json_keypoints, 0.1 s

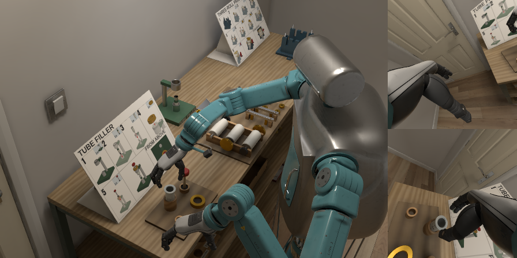R 530 19 148, 0 0 -100, 88 47 0, 60, tips 15 9 125, 21 84 125, 4 84 125. L 431 369 284, 0 0 -100, -100 0 0, 96, tips 15 12 123, 21 -106 124, 4 -106 125. Base. Camera 379 1059 1248, 5 -77 -64, -100 -8 1
{"right": {"points": [529.3, 18.5, 268.2, 494.6, -0.2, 148.1, 564.8, 37.4, 148.4], "thumb": [15.2, 9.4, 124.5], "index": [20.8, 83.7, 125.4], "middle": [4.5, 84.3, 125.4]}, "left": {"points": [431.1, 368.9, 404.0, 373.1, 368.9, 284.0, 489.1, 368.9, 284.0], "thumb": [15.1, 12.0, 123.1], "index": [21.2, -105.6, 124.2], "middle": [4.1, -106.2, 125.3]}, "base": [0.0, 0.0, 0.000]}

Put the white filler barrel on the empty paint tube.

{"right": {"points": [526.5, 17.6, 250.3, 496.2, 1.3, 129.6, 560.9, 36.0, 131.1], "thumb": [15.3, 12.4, 124.5], "index": [20.8, 81.2, 125.4], "middle": [4.4, 82.3, 125.4]}, "base": [0.0, 0.1, 0.000]}
